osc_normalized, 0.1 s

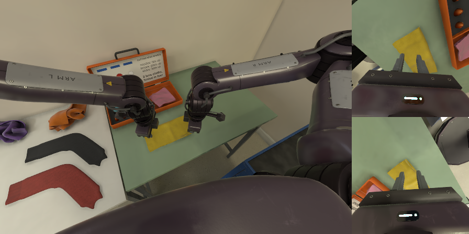R 413 -182 111, 15 -4 -99, -90 42 -16, 33. L 443 5 111, 13 -6 -99, 90 -42 15, 33. Base. Head -16 54. Camera 126 -21 640, 56 -16 -82, -27 -96 0

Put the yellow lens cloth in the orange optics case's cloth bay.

[0.002, 0.033, 0.007, 0.031, 0.027, -0.111, 0.32, 0.057, -0.019, 0.012, 0.011, 0.037, -0.112, 0.32, 0.000, 0.000, 0.000, 0.000, 0.000]
